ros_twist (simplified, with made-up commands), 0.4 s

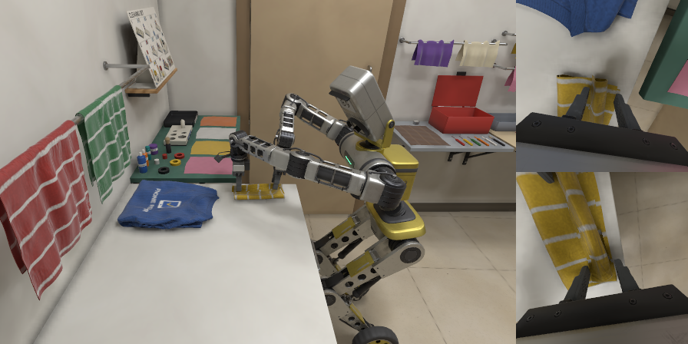R 378 -104 809, 17 0 -99, -2 -100 0, 46. L 530 -93 809, 0 0 -100, -2 -100 0, 46. Base. Camera 532 1110 1526, -6 -88 -48, -100 6 2

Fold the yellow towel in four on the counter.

right_twist: {linear: {x: -0.001, y: -0.031, z: 0.029}, angular: {x: 0.00, y: 0.00, z: 0.00}}
right_gripper: {position: 0.046}
left_twist: {linear: {x: -0.003, y: -0.029, z: 0.028}, angular: {x: -0.01, y: 0.00, z: 0.00}}
left_gripper: {position: 0.046}
cmd_vel: {linear: {x: 0.000, y: 0.000}, angular: {z: 0.000}}
